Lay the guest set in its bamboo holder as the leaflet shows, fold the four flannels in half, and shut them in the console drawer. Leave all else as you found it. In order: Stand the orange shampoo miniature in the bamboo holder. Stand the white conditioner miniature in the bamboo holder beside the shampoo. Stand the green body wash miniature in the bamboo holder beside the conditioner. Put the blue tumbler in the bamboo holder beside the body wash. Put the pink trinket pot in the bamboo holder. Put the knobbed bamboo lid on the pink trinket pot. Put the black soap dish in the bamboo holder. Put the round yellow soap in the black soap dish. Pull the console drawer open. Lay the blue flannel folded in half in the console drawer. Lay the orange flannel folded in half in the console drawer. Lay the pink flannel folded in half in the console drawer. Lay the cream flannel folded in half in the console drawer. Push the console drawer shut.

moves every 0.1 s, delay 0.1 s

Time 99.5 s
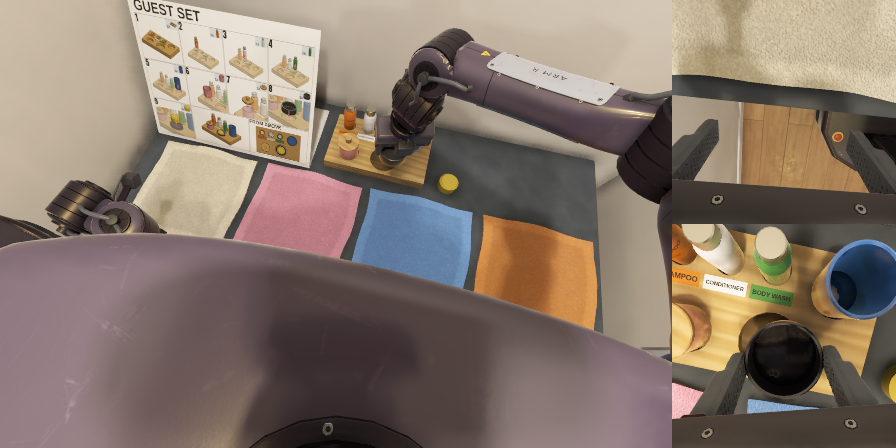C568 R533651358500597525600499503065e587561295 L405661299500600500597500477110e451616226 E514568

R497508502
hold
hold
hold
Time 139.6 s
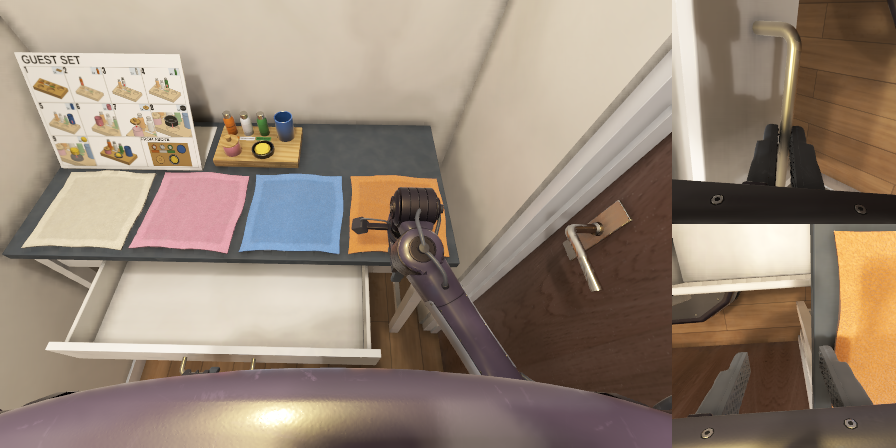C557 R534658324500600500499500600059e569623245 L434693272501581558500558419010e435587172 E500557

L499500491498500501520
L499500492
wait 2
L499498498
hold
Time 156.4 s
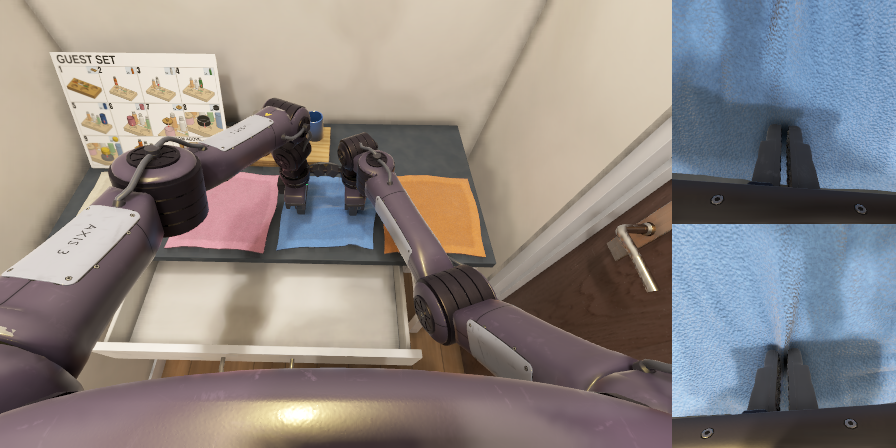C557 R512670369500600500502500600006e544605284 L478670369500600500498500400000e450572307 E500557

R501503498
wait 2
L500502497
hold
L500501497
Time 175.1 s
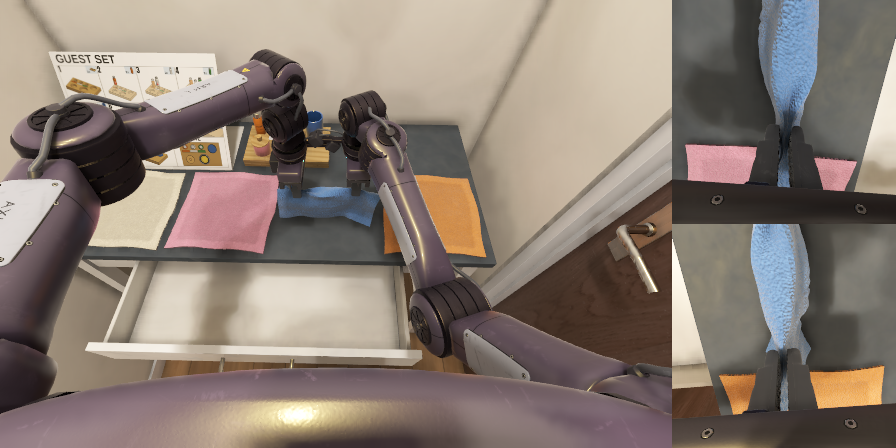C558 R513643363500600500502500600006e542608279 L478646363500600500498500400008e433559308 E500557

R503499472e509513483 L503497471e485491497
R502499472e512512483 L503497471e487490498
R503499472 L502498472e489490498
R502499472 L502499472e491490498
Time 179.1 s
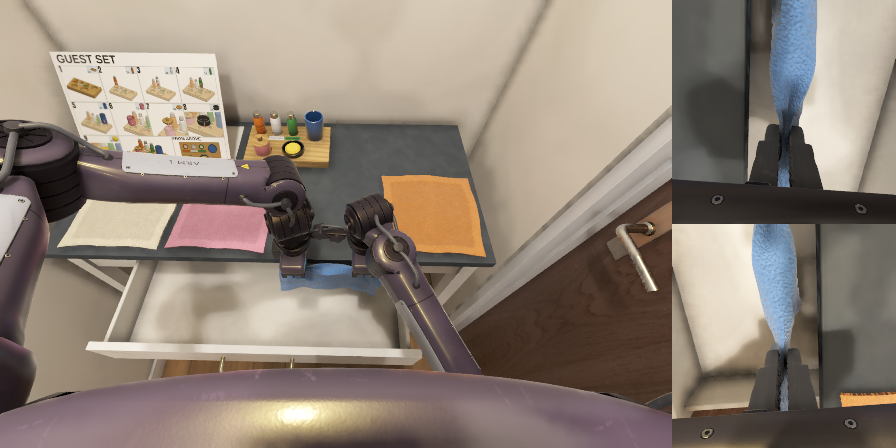C557 R516663323500600500501500600006e556623243 L481666324500600500499500400008e419562304 E500557

hold
R501502500 L500502500
R501505501 L500505501
R501508501 L500508501
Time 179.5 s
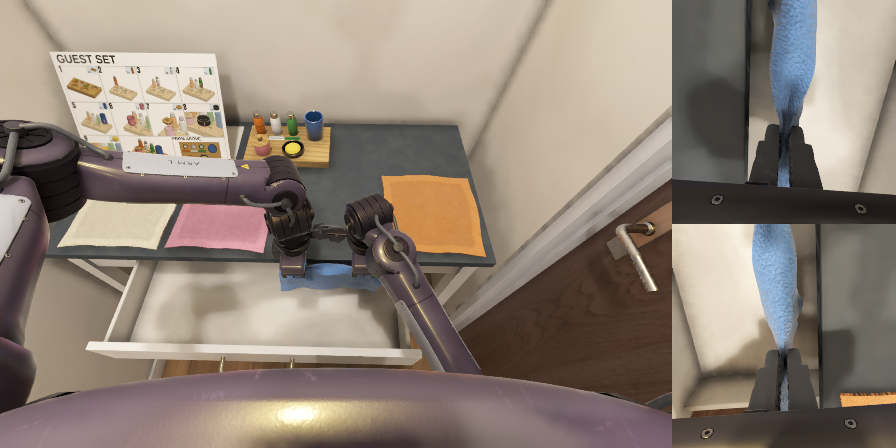C557 R516664324500600500501500600006e556623244 L481666324500600500499500400008e419562304 E500557

R501510500 L500509500
R501512496 L500510496
R501511493 L500510493
R500509490 L500509491
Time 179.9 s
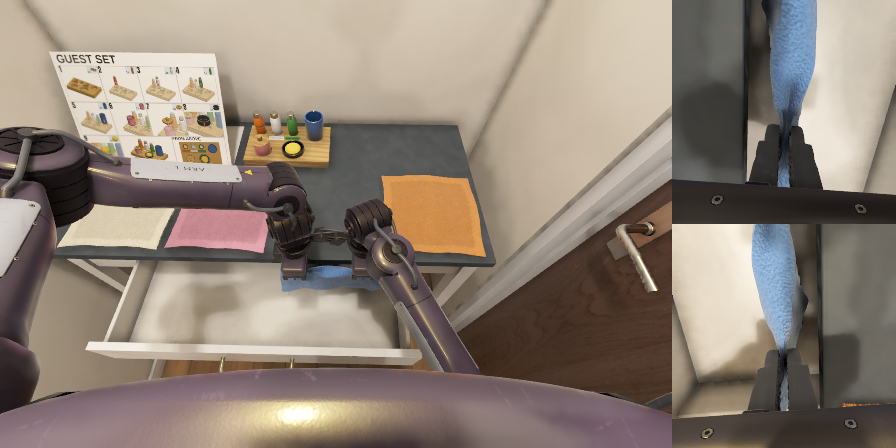C557 R516668324500600500501500600006e556623243 L481671324500600500499500400008e420564304 E500557

R500509488 L500508489
R500509488 L500507488
R500508488 L500507489
R501508488 L500507489
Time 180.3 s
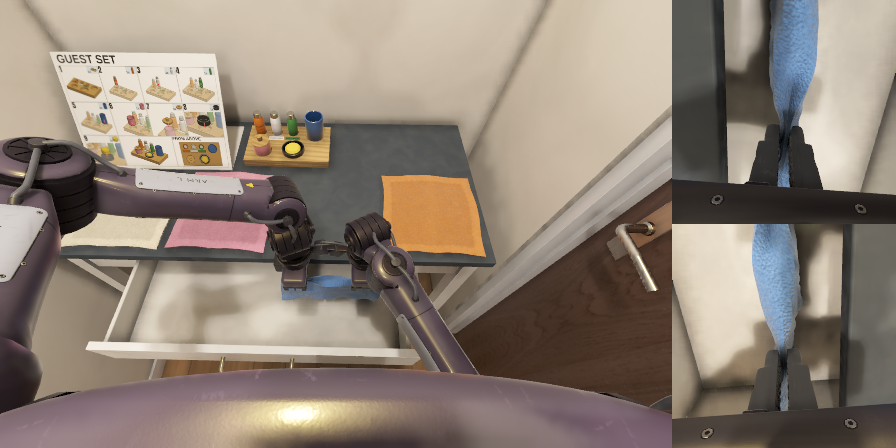C557 R516673319500600500501500600006e558624239 L481675320500600500499500400008e420567304 E500557

R501508488 L500507488
R500509488 L500507489
R500509488 L499507489
R500508488 L499507489
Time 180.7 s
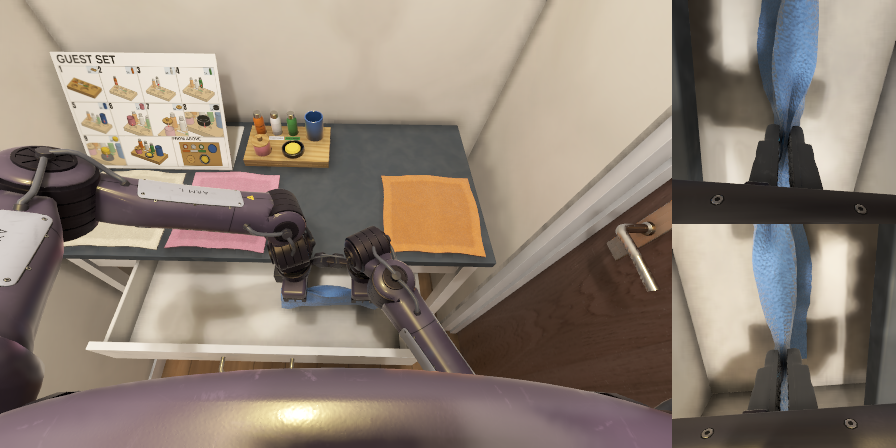C557 R516677314500600500501500600006e561624235 L481678315500600500499500400008e419569303 E500557

R500508489 L500508488
R500509489 L500508489
R501509488 L500508489
R501509488 L500508489
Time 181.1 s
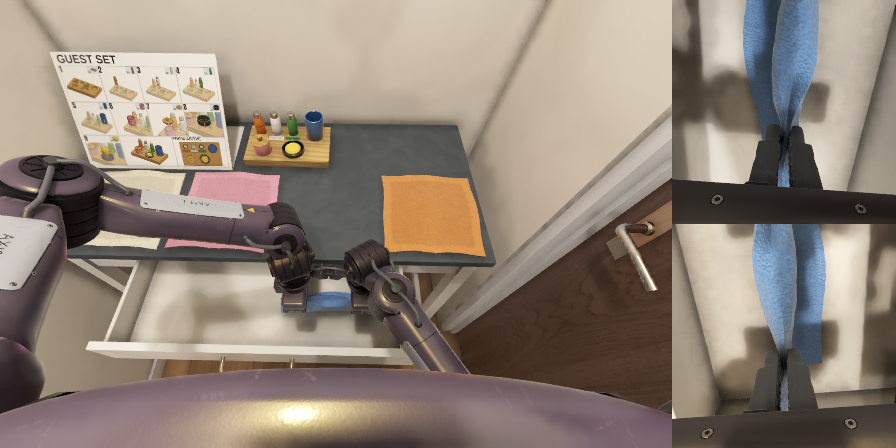C557 R516681310500600500501500600006e563623232 L481682311500600500499500400008e419572302 E500557

R500509489 L500507489
R500509489 L500507490
R500509489 L499508489
R500510489 L499509489
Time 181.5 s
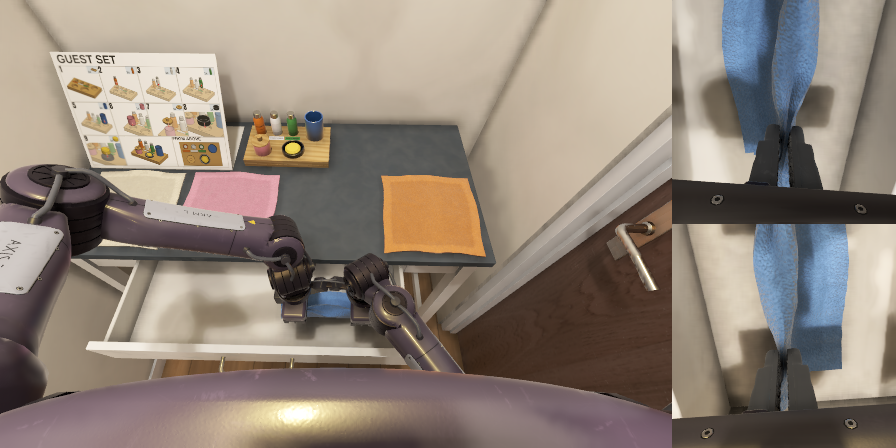C557 R516685305500600500501500600006e565623229 L481686306500600500499500400008e419575301 E500557

R500510489 L500509490
R501509489 L500508490
R501509490 L500508490
R500509490 L500508490
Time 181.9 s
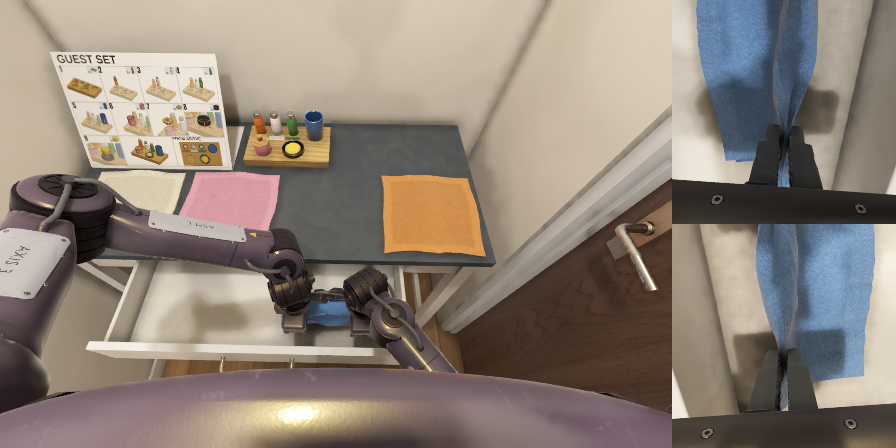C557 R516689301500600500501500600006e567623226 L481690302500600500499500400008e419578300 E500557

R500508490 L499507491
R500506492 L499505494
R500505495 L500504495
R501503497
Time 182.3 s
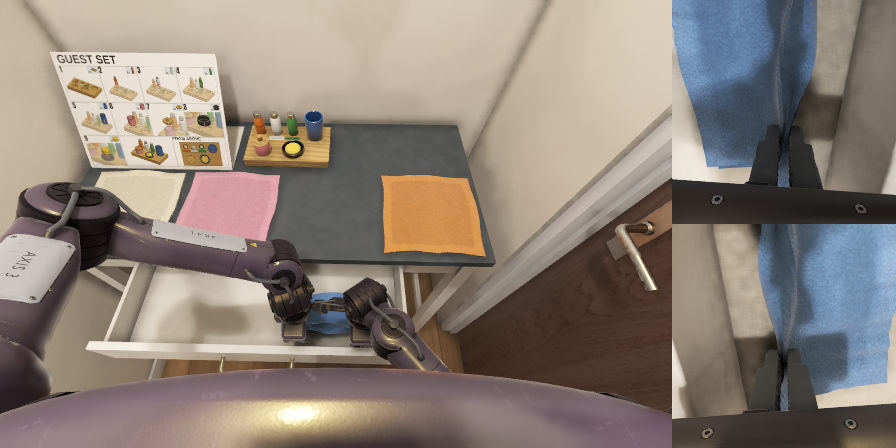C557 R515693297500600500501500600006e568622225 L481693298500600500499500400008e420580299 E500557

hold
hold
L500500499
R500499500500500499518 L500500499500500500516
hold
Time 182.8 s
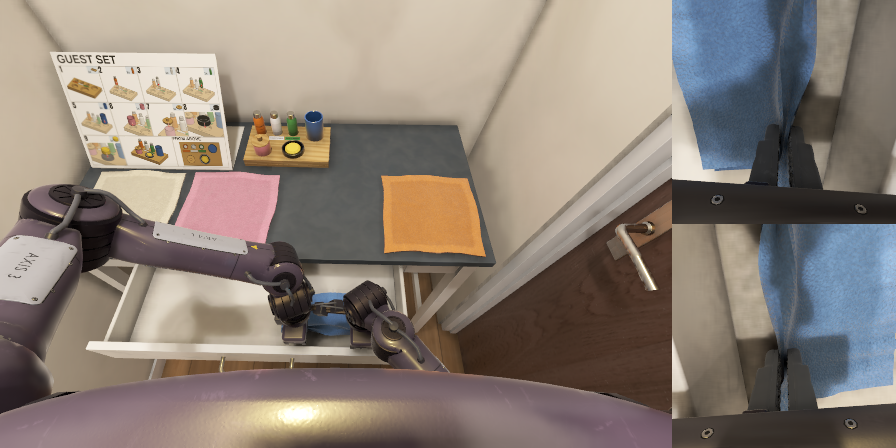C557 R516694296500600500501500600006e569622224 L481694298500600500499500400008e420581299 E500557

hold
hold
L500499499
hold
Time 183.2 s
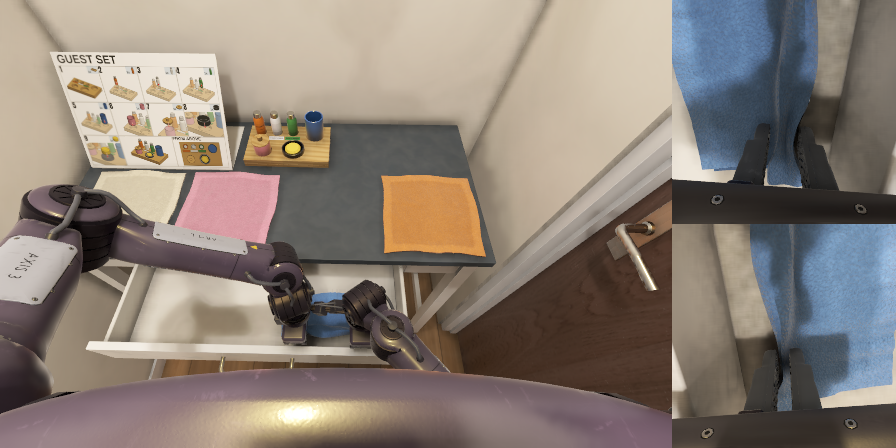C557 R516694296501600500501500600017e569622225 L481694298500600500499500400024e420581299 E500557

hold
hold
R501498495 L501498494
R501497491 L501496489e500498501
R500495490 L500494487e499497501
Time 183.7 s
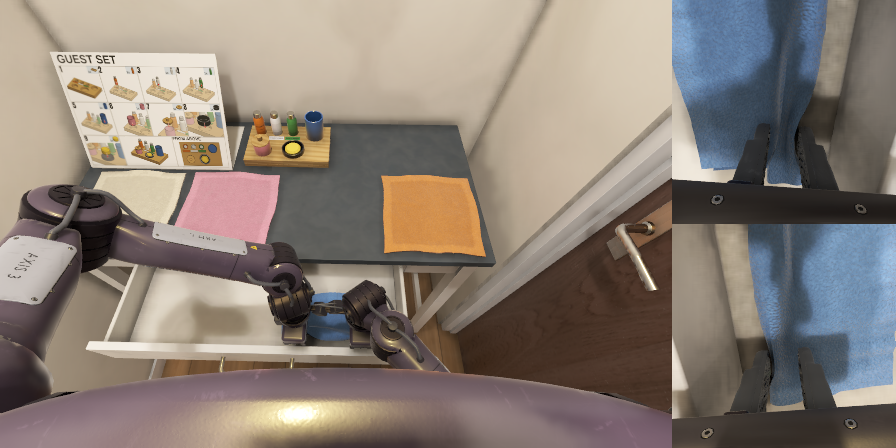C557 R516694296501600500501500600024e569622224 L481693297500600500499500400024e420581298 E500557

R500492491 L501492488
R500487494 L500487492
R500481498 L500480498
R500474501 L500474502
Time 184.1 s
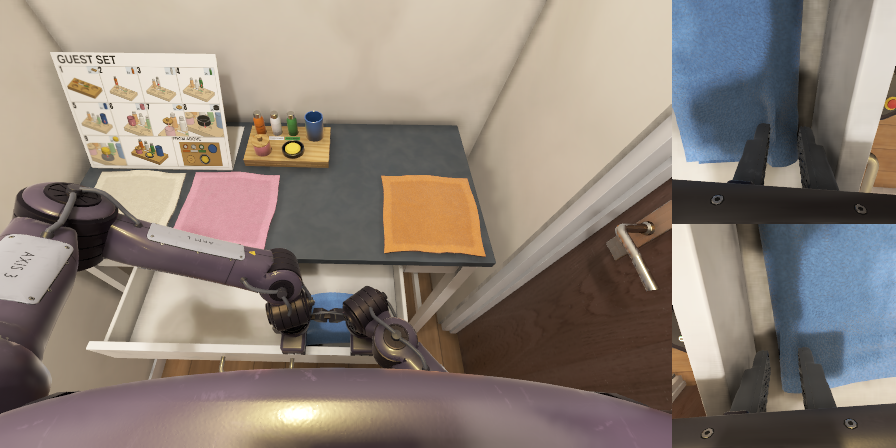C557 R516690292501600500501500600024e572621223 L481690292500600500499500400024e418579299 E500557

R500470503 L500471503
R501469504 L500470503
R500468504 L500469503e496482505
R500468504 L500469504e497481505
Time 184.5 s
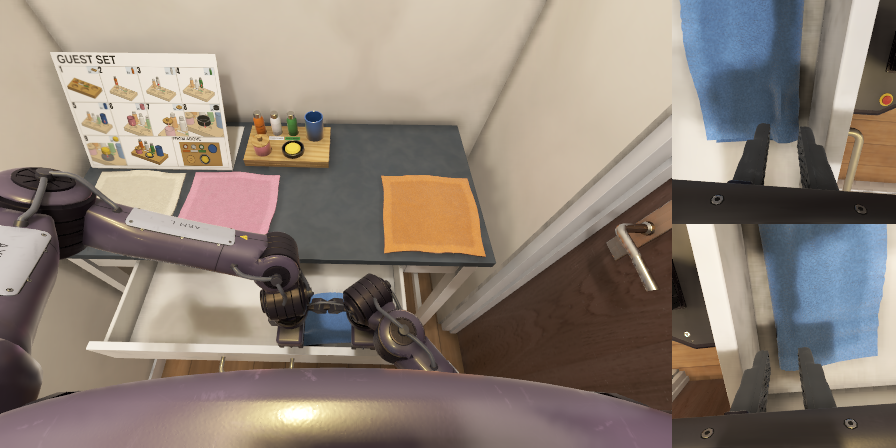C557 R516678294501600500501500600024e572621223 L481677294500600500499500400024e415573300 E500557

R501471504 L500471504
R501483502 L500482502
R500494500
hold
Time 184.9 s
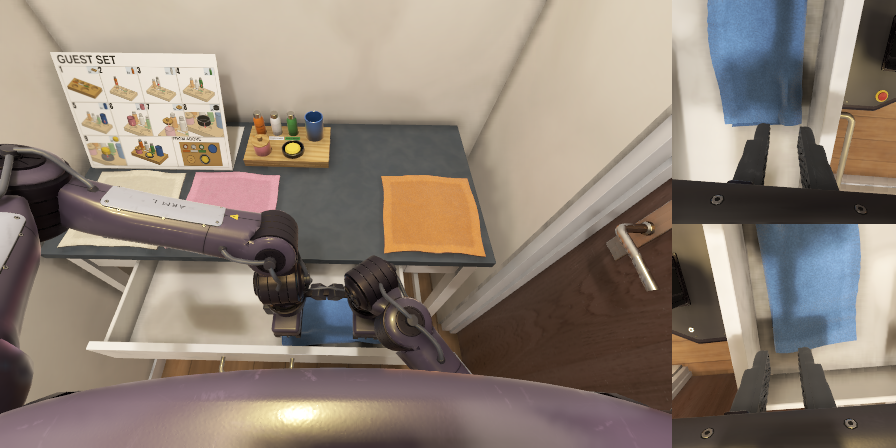C557 R516666295500600500501500600024e571622224 L481666295500600500499500400024e414567301 E500557

hold
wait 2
L501500498
hold
hold
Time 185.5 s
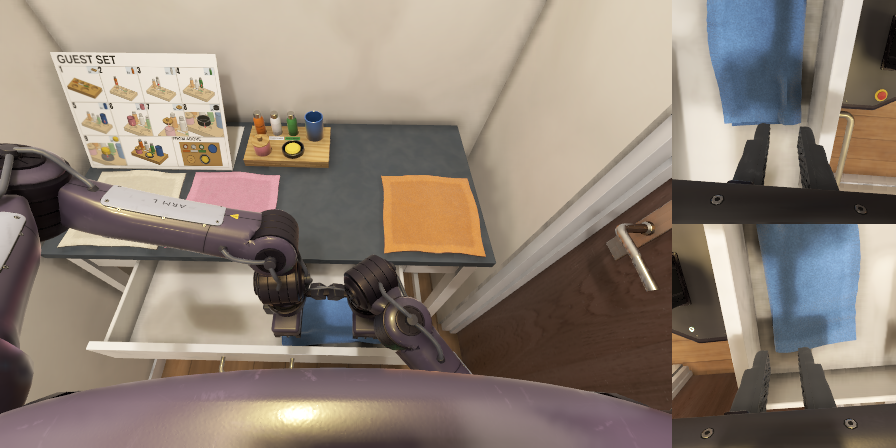C557 R516666295501600500501500600024e571622224 L481666295500600500499500400024e414567301 E500557

hold
R502498506500500500503 L502498507500500500503
R504496515500500500506 L503495516500500500506
R506493525 L505493526
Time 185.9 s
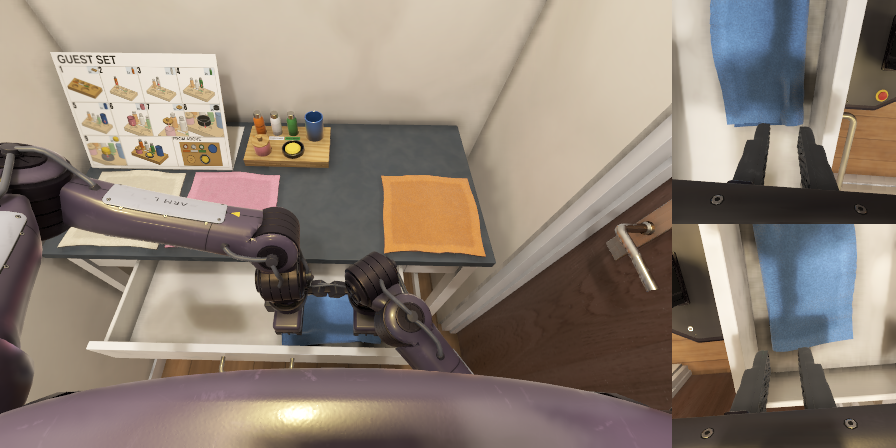C557 R516665298501600500501500600024e570622225 L481666298500600500499500400024e414567302 E500557

R508492531500500500510 L507492533500500500510
R509492535 L508491537
R510492538501501501504 L509491539500500500505e512491507
R511493539 L510493540501501500500e516491508
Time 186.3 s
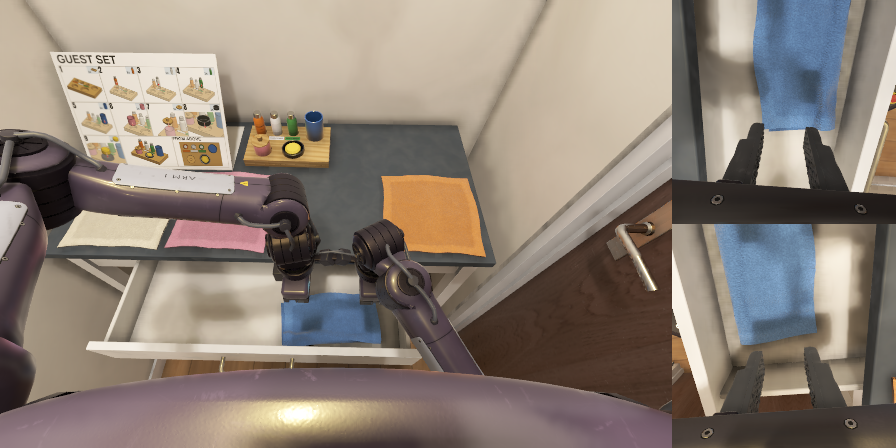C557 R520662312500600500501500600038e563624232 L484662312500600499499499400038e417564303 E500557

R512495539500500500504 L512495539501501500504e519494508
R512497539 L513497539e523496508
R512498539501501500505 L513498540500500500504
R513498539 L513499539
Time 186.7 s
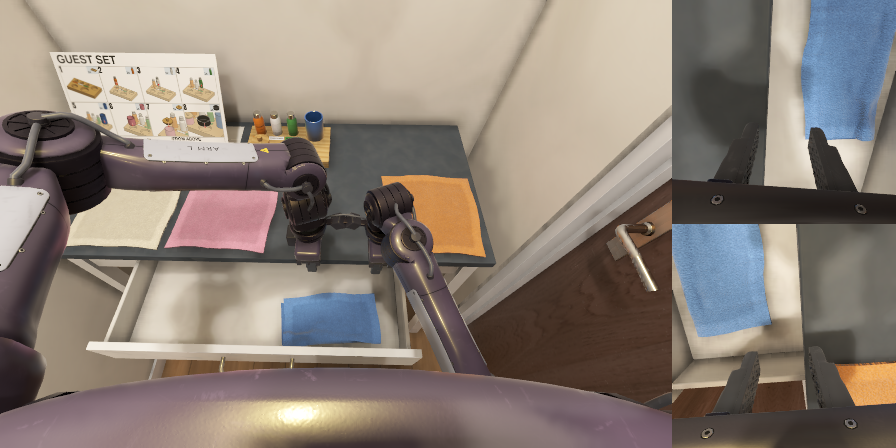C557 R525661330500600499502501600047e556623245 L489661331500600500498500400046e425561307 E500557

R513499538501501500504 L513499539501501500504
R513499538 L513499539
R513499538500500500503 L513499539500500500504
R512498536 L513499536500500500500
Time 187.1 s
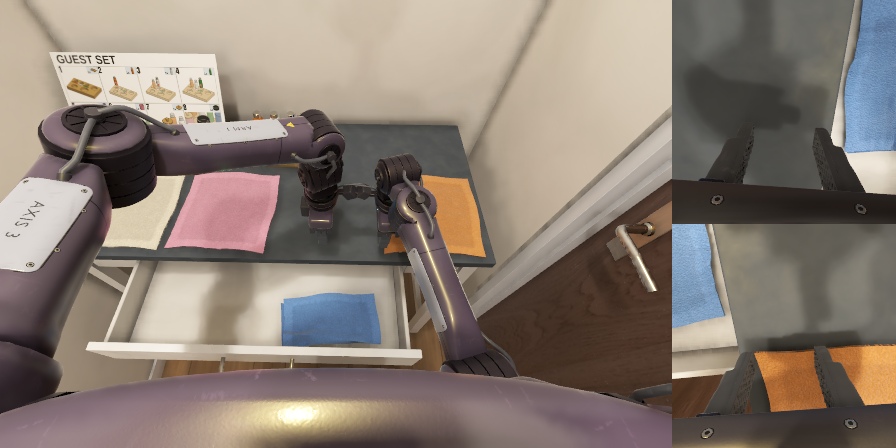C557 R530661348500600500503500600054e553620258 L495661349500600500497500400054e438561309 E500557

R511498533 L511499533
R508499526 L508499526
R506499518 L506499518
R503498508 L503498509
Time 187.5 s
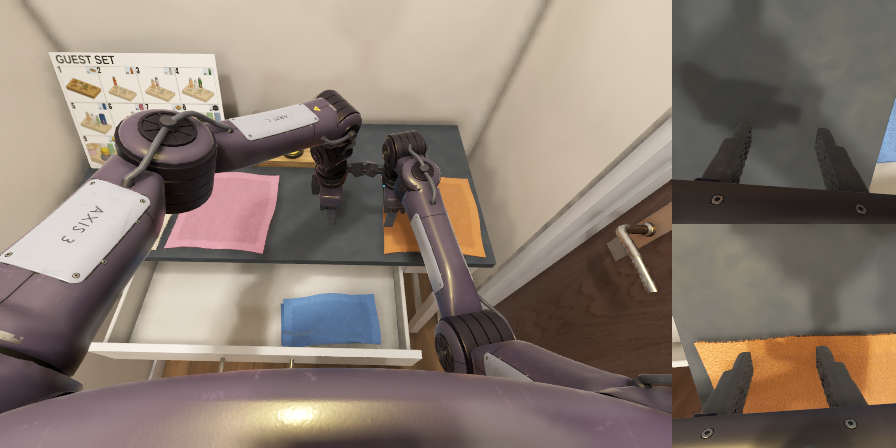C558 R534661361499600499503501600054e551615271 L499661362500600499497499400054e455562308 E500557

R501498501501501500503 L500498502501500500503
hold
hold
hold
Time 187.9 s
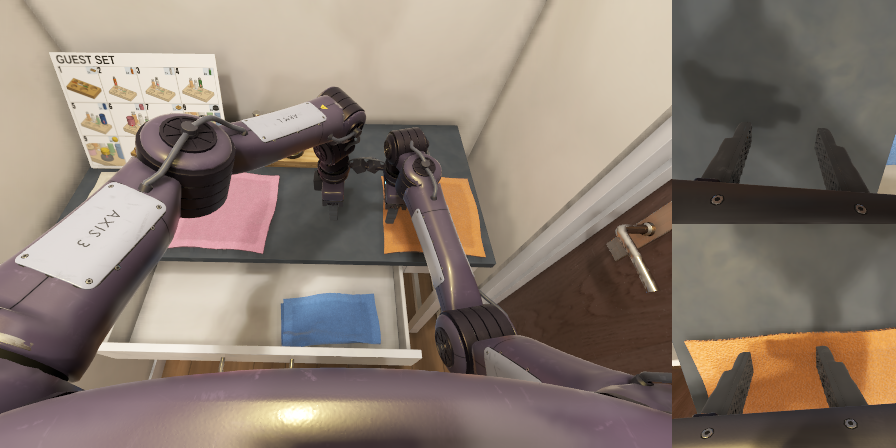C558 R535661363499600500504500600054e552614273 L500661364500600500497500400057e460563308 E500557

hold
hold
R499499499
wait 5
L498498496
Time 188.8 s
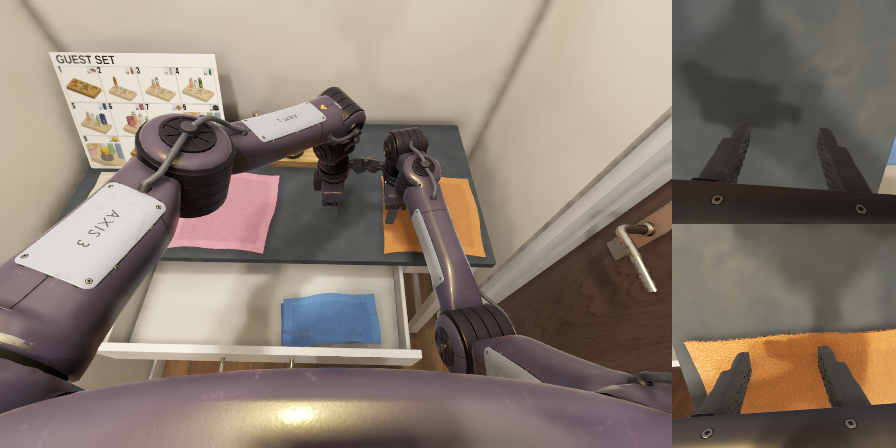C558 R534661363499600500504500600057e552614273 L500661364500600500497500400057e460563308 E500557

L497498496
hold
hold
hold
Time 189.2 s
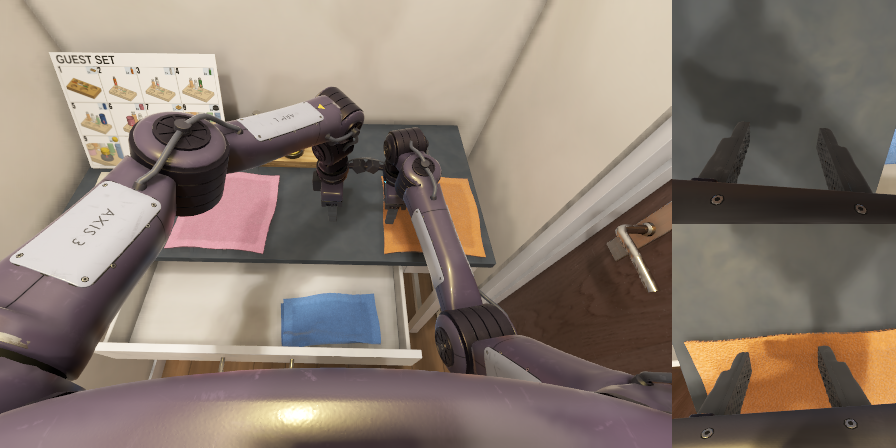C558 R534661363499600500504500600057e552614273 L499660364500600500497500400057e459563308 E500557

B500497500
B501489500
B502477500
B503464500
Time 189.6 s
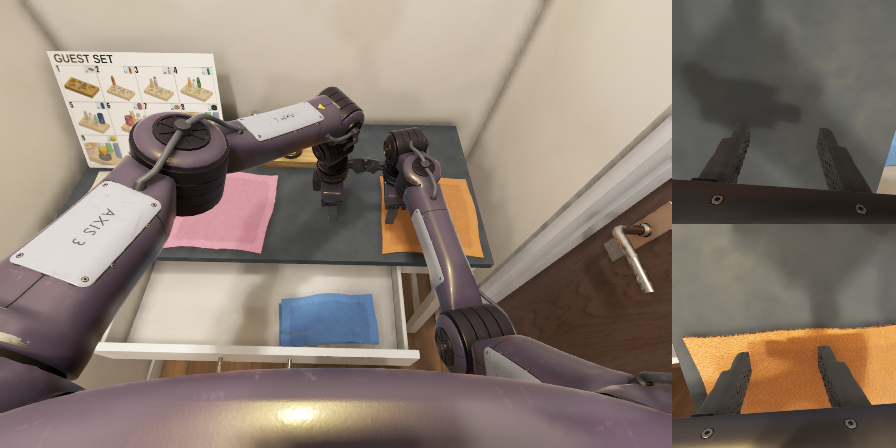C557 R535660363500600500504500600057e552614273 L500660364500600500497500400057e459563308 E500557

B504454500
B505448500
B505446500
B505447500
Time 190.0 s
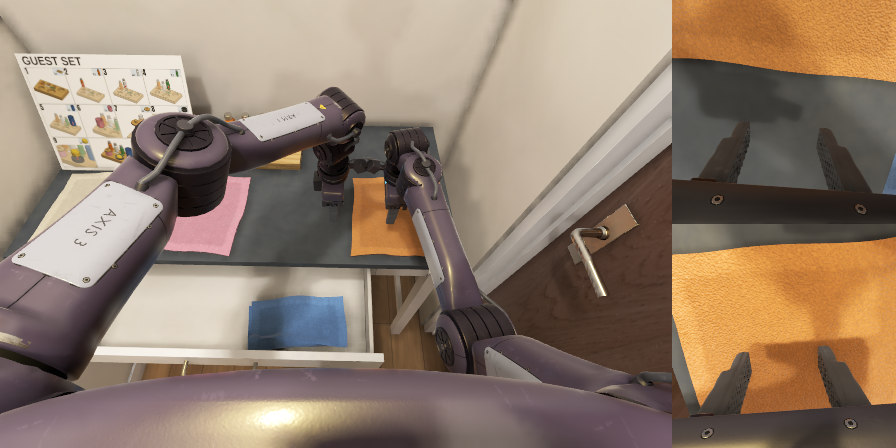C558 R535661363499600500504500600057e548614273 L500661364500600500497500400057e456563308 E500557

B504452500
B503460500
B503470500
B502482500
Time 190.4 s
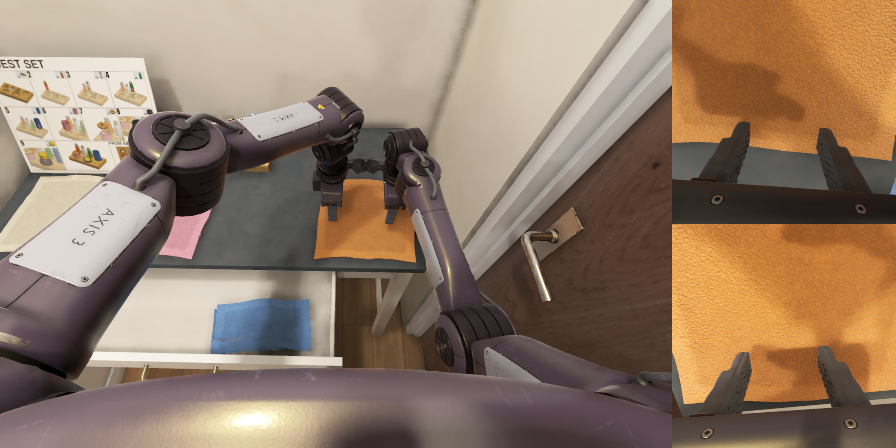C558 R534661362499600500504500600057e548614273 L499661364499600500497500400057e455563308 E500557

hold
hold
hold
hold
